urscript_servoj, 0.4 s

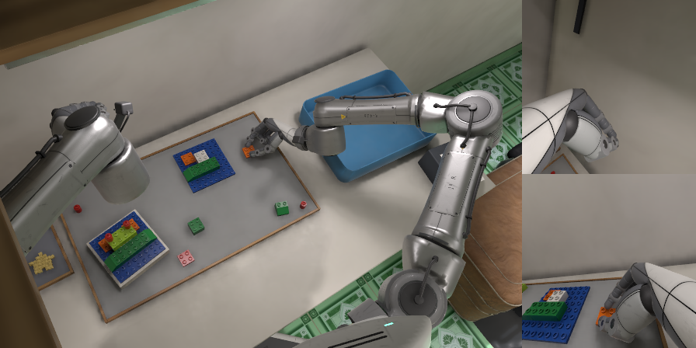R joints 92 81 -113 106 -140 5 -58, 632 -268 40, 15 70 -70, 98 -21 -1, 6, tips 16 34 133, 17 65 134, 7 48 71, -11 45 63. L joints 132 58 -107 102 -112 60 -28, 697 81 378, 63 -53 -57, -64 -77 0, 0, tips 17 -43 133, 19 -56 135, 7 -47 74, -11 -45 66. Torso joints 549. Camera 160 162 1065, 33 -35 -88, -56 -82 12
servoj([1.6140, 1.4140, -1.9807, 1.8548, -2.4439, 0.0917, -1.0140]) # right
rq_move(241) # right
set_thumb([0.016, 0.034, 0.133]) # right
set_index([0.017, 0.065, 0.134]) # right
set_middle([0.007, 0.048, 0.071]) # right
set_ring([-0.011, 0.045, 0.063]) # right
servoj([2.3074, 1.0151, -1.8612, 1.7818, -1.9547, 1.0415, -0.4922]) # left
rq_move(255) # left
set_thumb([0.017, -0.043, 0.133]) # left
set_index([0.019, -0.056, 0.135]) # left
set_middle([0.007, -0.047, 0.074]) # left
set_ring([-0.011, -0.045, 0.066]) # left
set_torso([0.549])

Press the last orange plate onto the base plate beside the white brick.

servoj([1.7980, 1.2557, -2.1206, 1.7724, -2.3563, 0.0528, -0.9810]) # right
rq_move(255) # right
set_thumb([0.016, 0.039, 0.132]) # right
set_index([0.018, 0.059, 0.133]) # right
set_middle([0.007, 0.049, 0.069]) # right
set_ring([-0.011, 0.045, 0.061]) # right
servoj([2.3072, 1.0145, -1.8612, 1.7808, -1.9543, 1.0413, -0.4929]) # left
set_thumb([0.018, -0.045, 0.132]) # left
set_index([0.019, -0.052, 0.134]) # left
set_ring([-0.011, -0.044, 0.066]) # left
